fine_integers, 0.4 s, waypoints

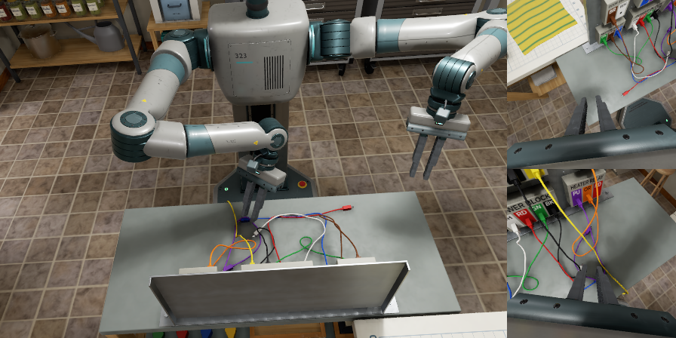R 525 -58 76, 35 -28 -89, -62 -78 0, 22. L 527 390 226, 29 -11 -95, -34 -94 0, 22. Base. Camera 1130 -25 1002, -64 -1 -77, 4 100 -5
52549,-5814,7618,27526,-9554,6551,2183,52734,39028,22571,30013,-5287,4718,2182,0,0,0

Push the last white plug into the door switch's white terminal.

53058,-5121,4076,27223,-10166,6569,2182,52737,39021,22574,30019,-5293,4718,2182,-12,2,1
